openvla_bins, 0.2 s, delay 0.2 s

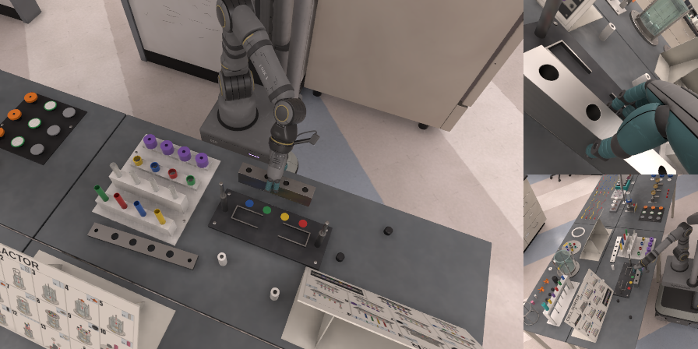R 41 23 1032, 0 45 89, -38 82 -42, 30, tips 12 16 107, 20 59 105, 2 59 105. Base. Camera 990, 2 -50 -86

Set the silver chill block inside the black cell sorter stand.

126 144 115 134 131 126 47 128 128 128 128 128 128 128 128 128 128 128 128
